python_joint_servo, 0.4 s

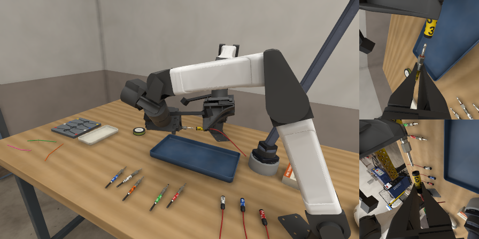R joints 61 -32 135 29 81 -84, 230 -34 162, 23 71 -66, -43 -54 -72, 11. L joints 37 30 75 58 42 25, 309 -65 153, -29 -72 -64, 21 60 -77, 8. Camera 446 488 426, -22 -89 -40, -98 21 5
right.servo_j([1.057, -0.551, 2.348, 0.510, 1.422, -1.458])
right.gripper.move(0.011)
left.servo_j([0.651, 0.521, 1.302, 1.005, 0.733, 0.436])
left.gripper.move(0.008)

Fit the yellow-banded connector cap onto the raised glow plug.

right.servo_j([1.024, -0.547, 2.349, 0.503, 1.393, -1.469])
right.gripper.move(0.001)
left.gripper.move(0.000)
